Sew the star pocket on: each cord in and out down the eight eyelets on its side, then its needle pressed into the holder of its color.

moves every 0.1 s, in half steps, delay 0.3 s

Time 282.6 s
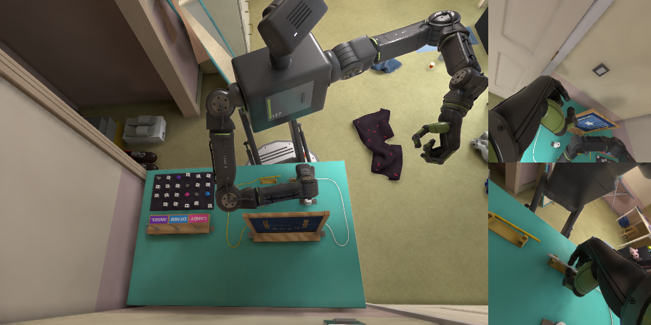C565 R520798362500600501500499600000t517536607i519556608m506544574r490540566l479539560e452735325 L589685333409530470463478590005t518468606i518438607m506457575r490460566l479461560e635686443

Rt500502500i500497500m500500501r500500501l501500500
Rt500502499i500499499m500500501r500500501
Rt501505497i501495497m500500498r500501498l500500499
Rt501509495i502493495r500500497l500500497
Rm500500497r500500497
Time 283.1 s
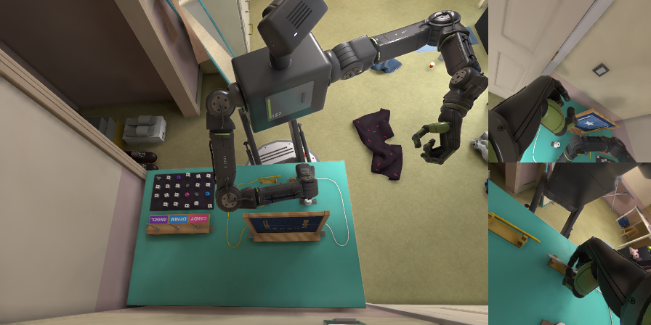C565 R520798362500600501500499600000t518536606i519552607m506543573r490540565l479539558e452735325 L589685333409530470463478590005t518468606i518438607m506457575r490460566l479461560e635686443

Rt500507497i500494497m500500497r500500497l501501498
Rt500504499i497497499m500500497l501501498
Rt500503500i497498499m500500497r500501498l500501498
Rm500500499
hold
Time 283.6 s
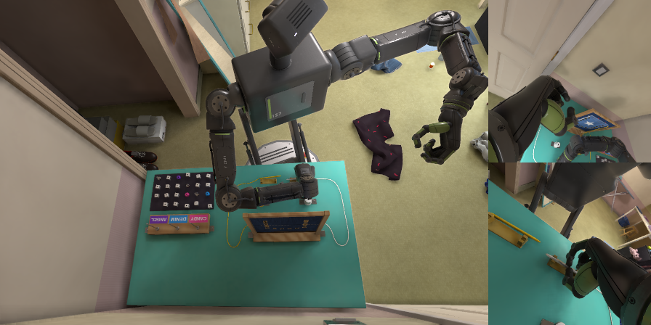C565 R520798362500600501500499600000t518537605i521551607m506544569r490540562l479540556e452735325 L589685333409530470463478590005t518468606i518438607m506457575r490460566l479461560e635686443

hold
R499492502m500500501r500500501l500500501
R499484502
R500478500t500505498i500496498
R500474500
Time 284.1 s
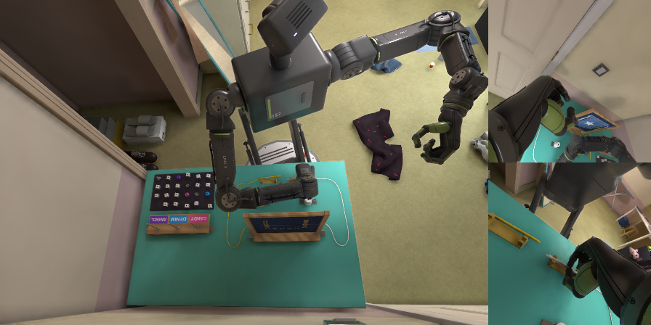C565 R520798362500600501500499600000t518536606i520551607m506544567r490541560l478540554e452735325 L589685333409530470463478590005t518468606i518438607m506457575r490460566l479461560e635686443

R497460500t501506497i501495497m500500499r500500499l501500499
R497442500i501494496r500501498
R499422502t501506497i501493496m500501498
R502408501t501507497i502492496r500501498l500500499e506456477
R500408500t501508496i502492495m500501498
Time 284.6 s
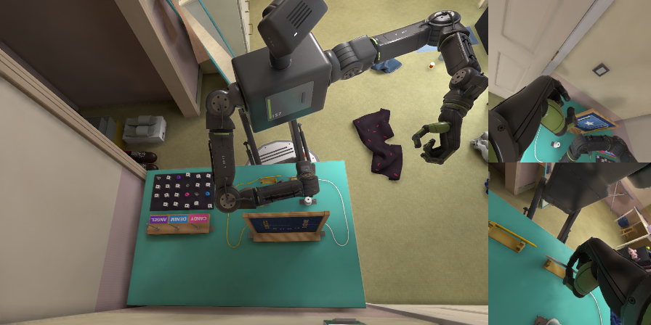C565 R520790362501600501500499600000t518537606i519552608m507543568r490541561l479540555e452733324 L589685333409530470463478590005t518468606i518438607m506457575r490460566l479461560e635686443

R499416502t501509496i502491495r499501498l500501498
R498434503
R499454502t501510495i502490494m500500498r500501498
R497476500
hold
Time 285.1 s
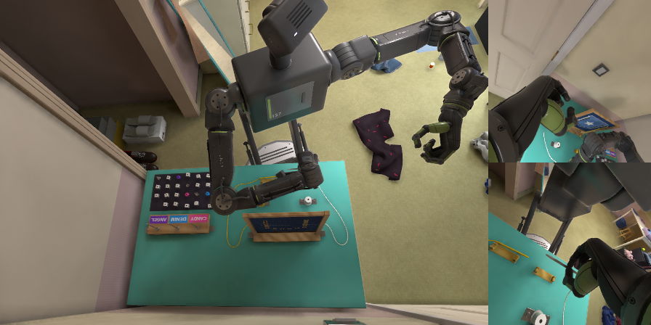C565 R520766362500600500500500600000t518537606i519551608m507545565r490543558l478541552e452721318 L589685333409530470463478590005t518468606i518438607m506457575r490460566l479461560e635686443

hold
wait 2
B500500499
B500500493
Ri502490492m500500499r499500499l500500499 B500500482
B499500468
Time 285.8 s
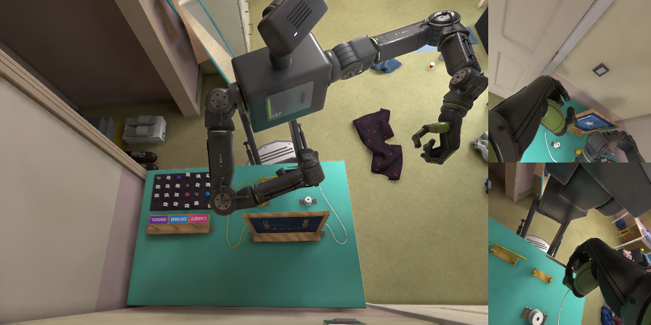C565 R520763362500600500500500600000t518537606i520551608m507545563r490543557l478541552e453720318 L589685333409530470463478590005t518468606i518438607m506457575r490460566l479461560e635686443

B499499456
B499499445
B499499437
B498499431
B498499427
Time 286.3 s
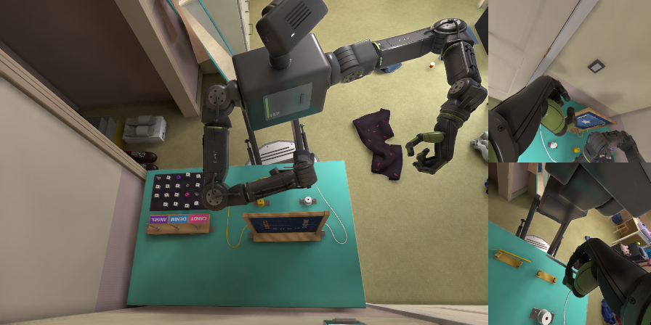C565 R515763361500600500509500600000t518537606i519551608m507545563r490543556l478541551e444720323 L581685326407530478471478593005t518468606i518438607m506457575r490460566l479461560e636686431

B498499425
B499499426
B499499430
B498500436
B498500445
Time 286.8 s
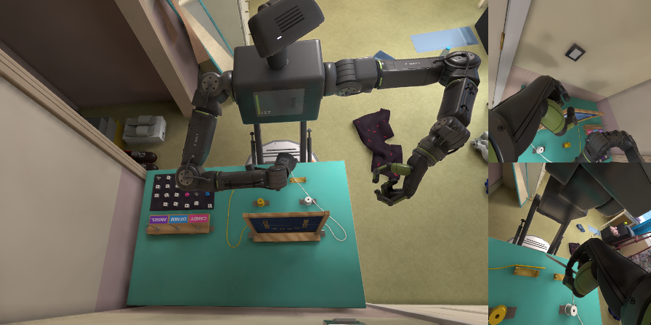C565 R499763360500600500535500594000t518537606i519551608m507545563r489543556l478541551e420720342 L553685309405530503496478597005t518468606i518438607m506457575r490460566l479461560e634686396

B499499454
B500499466
B500500478
hold
hold
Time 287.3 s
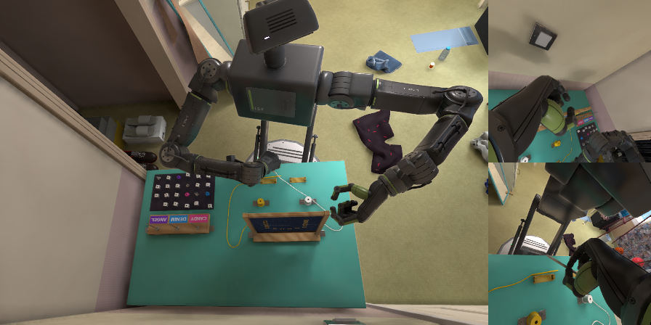C565 R485763363500600500555500583000t518537606i519551608m507545563r489543556l478541551e405720364 L527685301408530525519478596005t518468606i518438607m506457575r490460566l479461560e626686367

hold
hold
hold
hold
hold
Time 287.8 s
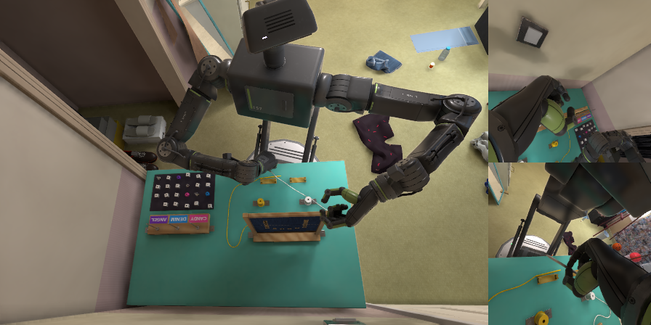C565 R483763364500600500558500581000t518537606i519551608m507545563r489543556l478541551e403720367 L522685300409530528522478595005t518468606i518438607m506457575r490460566l479461560e623686363

hold
R519504501498508499500 L507504500503500502500
R542508500497518498500 L517512497505498506500
R568510497498530496500 L522518493507498507500
R588508497497538493500 L525522493509500509500
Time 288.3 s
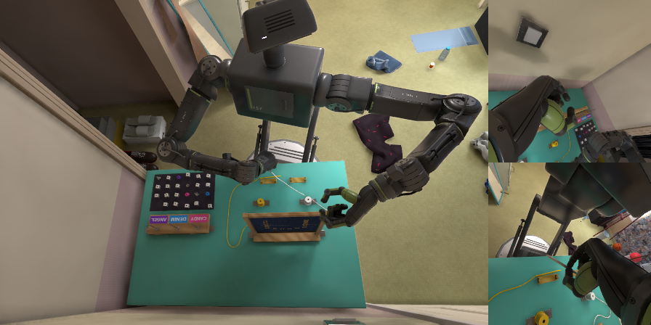C565 R483763364500600500558500581000t518537606i519551608m507545563r489543556l478541551e403720367 L522685300409530528522478595005t518468606i518438607m506457575r490460566l479461560e624686363

R598496496498544489500 L529528491510500510500
R598480496502546484500 L533536489512498511500
R596460497507548480500 L533540489513498512500
R590444495511546478500 L530544489515500513500
R579430493516544477500e533504489 L524548490518502513500
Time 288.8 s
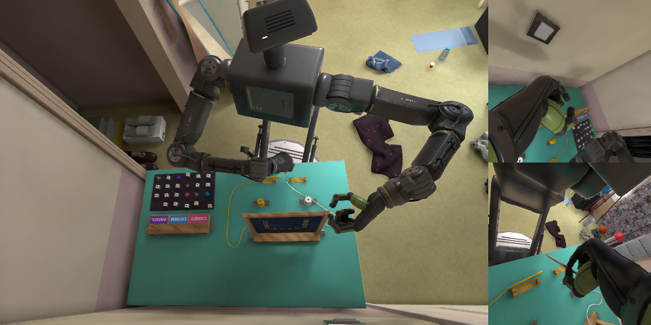C565 R506764362506600498582496558000t518537606i519551608m507545563r489543556l478541551e414726364 L529691297406519529523471593005t518468606i518438607m506457575r490460566l479461560e624702365

R569420490520544475500e527500490 L520552490519502511500
R555410485524542473500 L515554486519502508500
R543406481530540475500 L506554485521504505500
R527404475535538476500 L500552483523504502500
R514404466537538475500 L497550480526504499500
